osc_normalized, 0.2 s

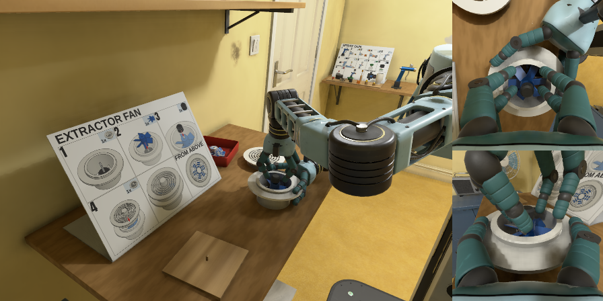R 404 223 43, 39 92 -11, 92 -39 1, 112, tips 20 -68 130, 19 71 129, -19 70 130, -19 -70 129. L 412 220 82, 3 -19 -98, -98 -18 1, 35, tips 19 26 131, 19 -25 131, -19 -25 131, -19 25 131. Base. Camera 162 936 520, 45 -77 -45, -85 -52 2

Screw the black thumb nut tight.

[0.000, 0.000, 0.000, 0.000, 0.000, 0.000, -1.00, 0.000, 0.000, 0.000, 0.000, 0.000, 0.000, 0.000, 0.000, 0.000, 0.000, 0.000, 0.000, 0.038, 0.029, -0.004, 0.004, 0.004, 0.709, 0.39, 0.000, 0.000, 0.000, 0.000, 0.000, 0.000, 0.000, 0.000, 0.000, 0.000, 0.000, 0.000, 0.000, 0.000, 0.000]
